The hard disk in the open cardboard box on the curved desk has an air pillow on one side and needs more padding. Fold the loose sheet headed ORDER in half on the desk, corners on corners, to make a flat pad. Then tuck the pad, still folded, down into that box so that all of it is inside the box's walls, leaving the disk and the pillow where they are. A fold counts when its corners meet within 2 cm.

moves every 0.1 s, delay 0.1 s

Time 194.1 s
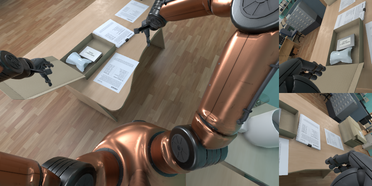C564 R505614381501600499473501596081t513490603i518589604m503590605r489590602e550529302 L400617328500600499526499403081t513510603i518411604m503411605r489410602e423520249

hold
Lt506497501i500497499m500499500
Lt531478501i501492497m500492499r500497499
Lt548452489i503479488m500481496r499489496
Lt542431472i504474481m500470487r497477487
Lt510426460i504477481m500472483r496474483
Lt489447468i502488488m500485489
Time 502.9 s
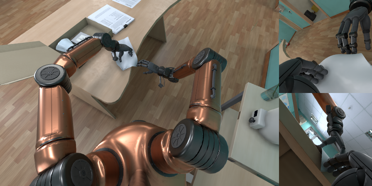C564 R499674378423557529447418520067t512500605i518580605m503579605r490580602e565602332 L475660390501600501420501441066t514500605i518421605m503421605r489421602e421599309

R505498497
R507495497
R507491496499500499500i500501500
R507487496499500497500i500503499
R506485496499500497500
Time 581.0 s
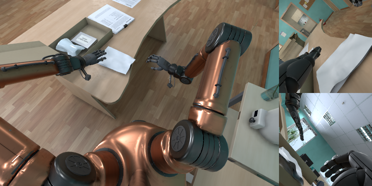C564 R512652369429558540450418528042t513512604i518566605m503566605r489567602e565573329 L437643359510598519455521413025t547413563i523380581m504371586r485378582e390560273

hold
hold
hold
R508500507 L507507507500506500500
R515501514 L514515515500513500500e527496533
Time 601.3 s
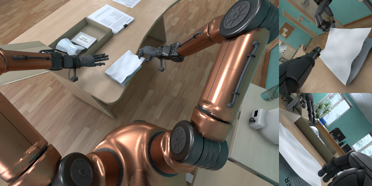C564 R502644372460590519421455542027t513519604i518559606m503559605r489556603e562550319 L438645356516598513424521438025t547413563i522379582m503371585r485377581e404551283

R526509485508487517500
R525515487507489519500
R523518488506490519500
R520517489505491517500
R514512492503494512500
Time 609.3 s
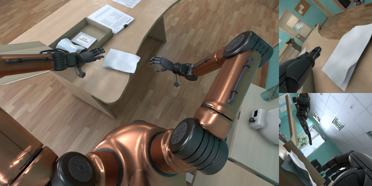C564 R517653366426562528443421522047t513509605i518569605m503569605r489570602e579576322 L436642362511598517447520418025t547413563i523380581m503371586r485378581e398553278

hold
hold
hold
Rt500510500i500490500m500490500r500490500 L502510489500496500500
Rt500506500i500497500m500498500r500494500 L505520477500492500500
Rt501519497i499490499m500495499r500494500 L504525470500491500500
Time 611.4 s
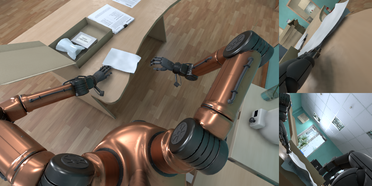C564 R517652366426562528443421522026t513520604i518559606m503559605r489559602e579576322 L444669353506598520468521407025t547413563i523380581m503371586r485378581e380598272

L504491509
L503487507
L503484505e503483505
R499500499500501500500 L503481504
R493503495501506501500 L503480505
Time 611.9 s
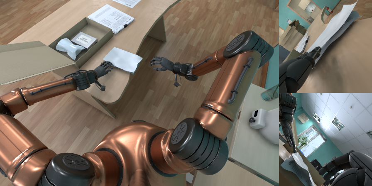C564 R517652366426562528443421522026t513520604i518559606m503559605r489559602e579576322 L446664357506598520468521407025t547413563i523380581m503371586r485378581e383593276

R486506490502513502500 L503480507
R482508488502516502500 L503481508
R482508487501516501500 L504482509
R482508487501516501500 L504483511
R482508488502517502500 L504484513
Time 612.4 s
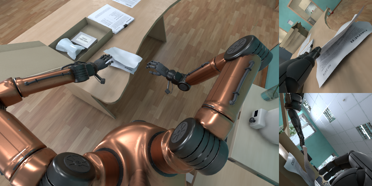C564 R511655363432559543450419531026t513520604i518559606m503559605r489559602e582580321 L447654361506598520468521407025t547413563i523380581m503371586r485378581e385584279

R482508488502517502500 L504485513
R481508488502516502500 L505486514
R481508487502516502500 L506488515
R482508488502517502500 L505489516
R482508488501516501500 L505491516
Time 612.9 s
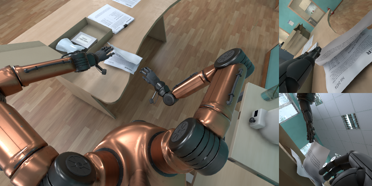C564 R500660356448555566466416543026t513520604i518559606m503559605r489559602e581596323 L450646369506598520468521407025t547413563i523380581m503371586r485378581e391577284

R483507489501515501500 L505492515
R490504493501509501500 L503495509
hold
hold
R499500500500500500500
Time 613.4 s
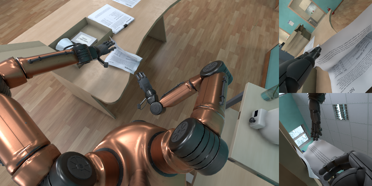C564 R494663352462553576476415548026t513520604i518559606m503559605r489559602e576612324 L452642375506598520468521407025t547413563i523380581m503371586r485378581e395574287

Re502503498
hold
R501499500
hold
hold
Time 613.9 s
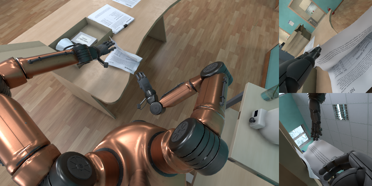C564 R494663352462553576476415548026t513520604i518559606m503559605r489559602e576613324 L452643375506598520468521407025t547413563i523380581m503371586r485378581e395574287

R497499506500502500500t500498500i500502500m500502500r500502500
R494499513500503500500
R493499516500503500500m500501500
R493498517500503500500
R492498516500503500500
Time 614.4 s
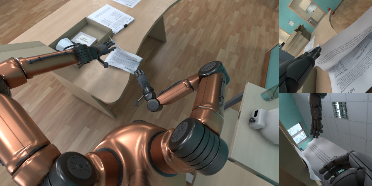C564 R492662358465553577478415549029t513519604i518561606m503561605r489561602e574613325 L452643375506598520468521407025t547413563i523380581m503371586r485378581e395574287

R492498516500503500500
R493498515500503500500
R494497514500503500500
R496495511
R497494507
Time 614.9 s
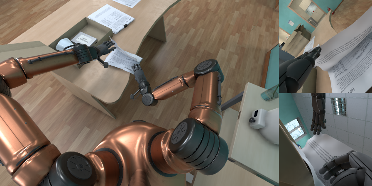C564 R488662365469553579481415550029t513519604i518561606m503561605r489561602e570613327 L452643375506598520468521407025t547413563i523380581m503371586r485378581e395574287

R498496504
hold
R500499500
hold
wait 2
R500500499t500501500i500498500m500499500r500499500
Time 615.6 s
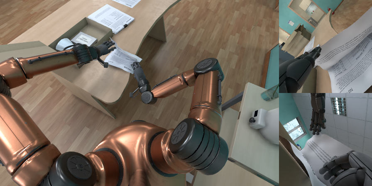C564 R487660368470553579481415550029t513519604i518561606m503561605r489561602e569612328 L452643375506598520468521407025t547413563i523380581m503371586r485378581e395574287

R500499498t500505500i500494500m500495500r500495500
R501498496
R501498496i500494500m500495500r500495500
R501498496t500503500i500494500m500495500r500495500
Rt500503500i500494500m500495500r500495500
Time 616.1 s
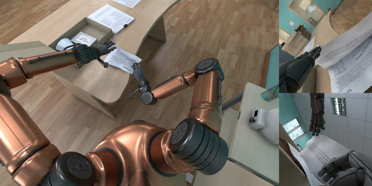C564 R488660366469553579481415550019t513523604i518554606m503555605r489556602e569612328 L452643375506598520468521407025t547413563i523380581m503371586r485378581e395574287

Rt500503500i500493499m500495500r500495500
Rt500504500i500493499m500495500r500495500
Rt500504500i500494500m500495500r500495500
Rt500504500i500496500m500495500r500495500
Rt500504500i500495499m500495500r500495500
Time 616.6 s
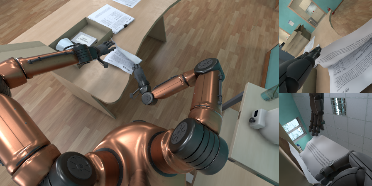C564 R488659366470553579481415550005t513528604i518545606m503547605r489548602e570612328 L452643375506598520468521407025t547413563i523380581m503371586r485378581e395574287

Rt500504500i500495499m500495500r500495500
Rt500505500i500496499m500495500r500495500
Rt500505500i500496499m500494500r500494500
Rt500507500
Rt500505499i499497499m500498499
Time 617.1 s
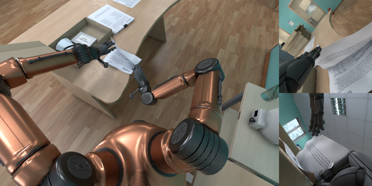C564 R488659366470553579481415550000t513531605i519542606m503541606r489540603e570612328 L452643375506598520468521407025t547413563i523380581m503371586r485378581e395574287

Rt500509497i499494498m501496498
Rt500510497
hold
hold
hold
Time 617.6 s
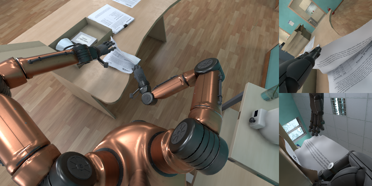C564 R488659366470553579481415550000t514531606i519542606m504540606r489538602e570612328 L452643375506598520468521407025t547413563i523380581m503371586r485378581e395574287

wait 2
L500500501
L501501505
L502502509
L503503512
R500499500499500500500 L503502512
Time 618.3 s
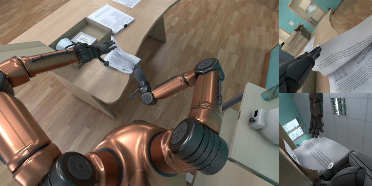C564 R488659366470553579481415550000t514531606i519542606m504540606r489538602e570612328 L452643378506598520468521407025t547413563i523380581m503371586r485378581e396575289

R499496502493500498500 L501502510
R498494503487500495500 L499501508
R496494503484500494500 L498500505
R495495504484500495500 L498500503
R495496505484500495500 L498500502
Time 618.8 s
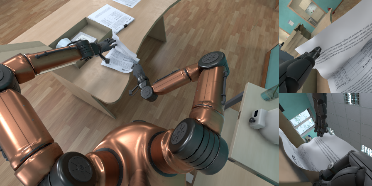C564 R487658367474569567476428565000t514532606i519542605m504540606r489538602e570604329 L452644382506598520468521407025t547413563i523380581m503371586r485378581e399576292

R495496505484500495500e497474503 L498500502
R494496504483500495500e496475502 L498500502e500500500
R494497505483500494500 L498500502e502499502
R495498505484500494500 L498500502e502497501
R496499504484500495500 L498499502
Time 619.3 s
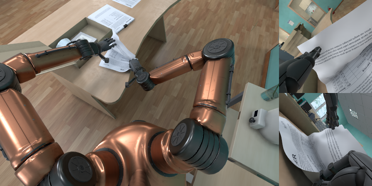C564 R484657368481587545470451582000t513532606i519542606m504540606r489538602e568590330 L451645383506598520468521407025t547413563i523380581m503371586r485378581e399576292

R498499504483500495500 L499499501
R499499504483500494500
R499500503483500494500
R498501503483500495500e486480500
R498501503484500495500
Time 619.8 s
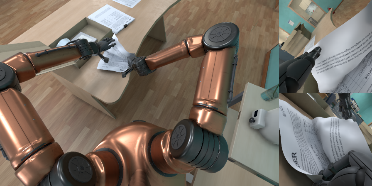C564 R483658370491598516466482592000t513532606i519542605m504540606r489538602e562576330 L451645384506598520468521407025t547413563i523380581m503371586r485378581e400575292

R499502503485500495500
R500501502490500497500
R500500500
hold
hold
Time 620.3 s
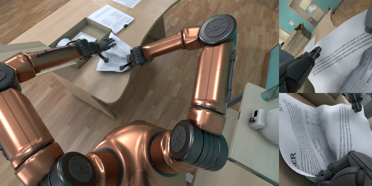C564 R483659370497600495466504594000t513532606i519542605m504540606r489538602e556569330 L451645384506598520468521407025t547413563i523380581m503371586r485378581e399576292

hold
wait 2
L500500498
L499500486500504500500
L497500472500509500500
Ri498494498 L496500464500511500500
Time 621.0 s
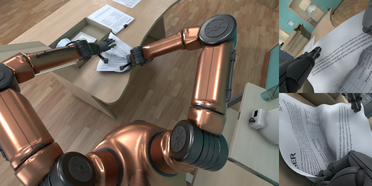C564 R483659370497600495466504594000t513532606i519542605m504539606r489538602e556570330 L451645381507598519466521408025t547413563i523380581m503371586r485378581e398575291

L497502462500512500500
L501506466500513500500
L505512471499514500500
L508516475499514500500
L510517477500514500500
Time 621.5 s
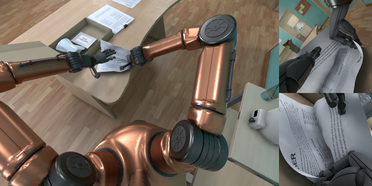C564 R483659370497600495466504594000t513532606i518542605m504540606r489538602e556570330 L451648363511598518446521419025t547413563i523380581m503371586r485378581e392569282

L510518479500514500500
R500500500 L509519481499512500500
L508518488499507500500
L505519493500503500500
L503517497
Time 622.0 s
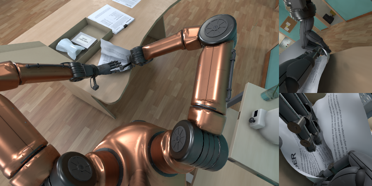C564 R483659370497600495466504594000t512532606i518542605m504540606r489538602e556570330 L455658353515598514429520432025t547413563i523380581m503371586r485378581e395567285

L502515499
L501512500
L499511500
L499510501
L499511501
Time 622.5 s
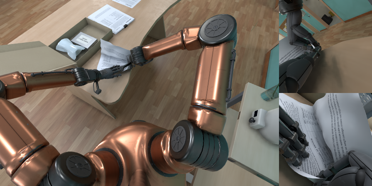C564 R483659370497600495466504594000t512532606i518542605m504540606r489538602e556570330 L456666352515598515429521433025t547413563i523380581m503371586r485378581e391579284

L498511501
L498510501i500500501
L499506501
hold
hold
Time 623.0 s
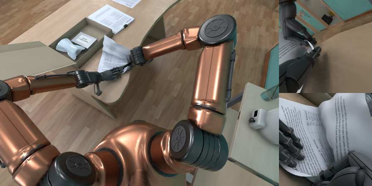C564 R483659370498600495466504594000t513531606i518542605m504539606r489538602e556570330 L456670353515598515429521433026t547413563i522378580m504369584r485378581e390584285

Li500501501m499503503
hold
hold
Li500502502m499503504
hold
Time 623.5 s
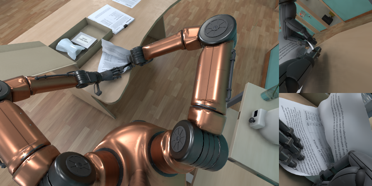C564 R483659370497600495466504594000t513531606i518542605m504539606r489538602e556570330 L456670353516598515429522433026t547413563i522379580m504370584r485378581e390584285

R500500500497500498500 Lm499504504
R499500501492500495500
R498500503489500494500 Lm499504504
R499500503488500493500
R499500502488500493500
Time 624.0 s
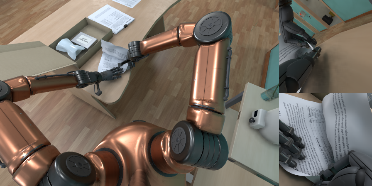C564 R483659371505598483467517593000t513531606i518542605m504539606r489538602e552568331 L456670353516598515429522433026t547413563i522379581m504370584r485378581e390584285

R499500502488500493500 Li501502502m499504505
R499501501488500493500
R499501501488500493500
R499501502488500493500 Lm498505505
R499501502488500493500 Li501502502
